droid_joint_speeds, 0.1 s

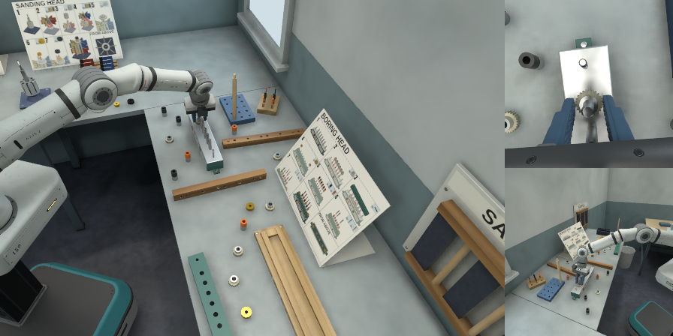R joints -56 72 45 20 58 105, 433 674 71, -17 26 -95, 85 53 -1, 32. Torso joints 552. Base. Camera 873 -392 1019, -13 67 -73, 97 24 4

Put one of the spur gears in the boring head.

[0.00, -0.04, 0.02, -0.01, 0.02, 0.01, 0.71, 0.000, 0.000, 0.000, 0.00]
